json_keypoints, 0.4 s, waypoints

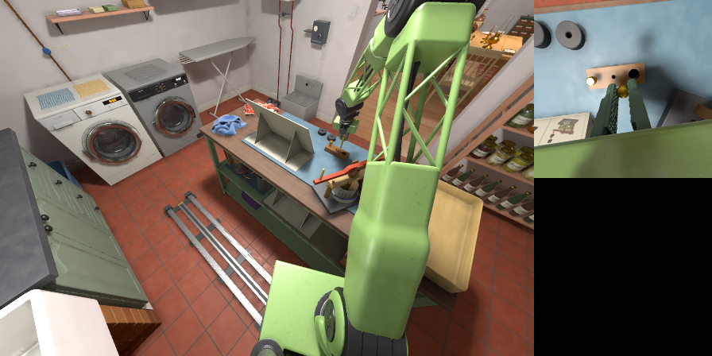R 890 -9 132, 23 -22 -95, -36 -93 12, 17. Base. Camera 14 213 766, 61 15 -78, 24 -97 0
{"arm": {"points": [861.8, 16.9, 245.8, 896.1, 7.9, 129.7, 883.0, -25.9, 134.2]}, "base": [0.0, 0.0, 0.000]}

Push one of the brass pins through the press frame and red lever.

{"arm": {"points": [864.2, -1.5, 267.3, 853.1, -13.7, 147.6, 850.5, -42.1, 154.3]}, "base": [0.1, 0.1, 0.000]}
